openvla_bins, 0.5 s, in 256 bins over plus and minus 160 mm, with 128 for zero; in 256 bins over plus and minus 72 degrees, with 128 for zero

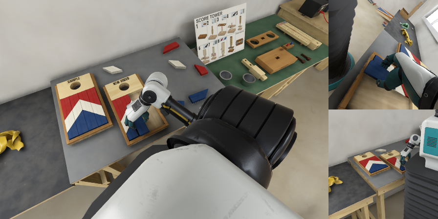R -112 61 663, 0 49 87, -88 42 -24, 40, tips 15 18 124, 24 73 125, 6 73 125, -10 43 56, -22 41 51. Base. Head -48 60. Camera 667, 0 -49 -87

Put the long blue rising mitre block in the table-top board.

126 127 129 128 128 128 66 128 128 128 128 128 128 128 128 128 128 128 128 128 128 128 128 128 128 128 128
